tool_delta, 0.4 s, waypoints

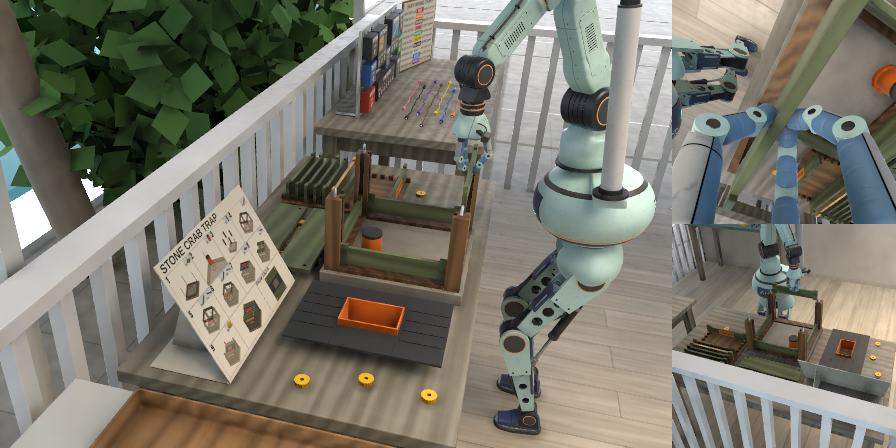R 363 646 1541, 7 100 0, -95 7 31, 5, tips 0 -16 146, 8 6 143, -3 6 145. Base. Camera 951, 1 47 88, 100 -3 0

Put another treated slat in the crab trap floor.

R502509645500500500495t500517491i487491492m513486489 B500500500
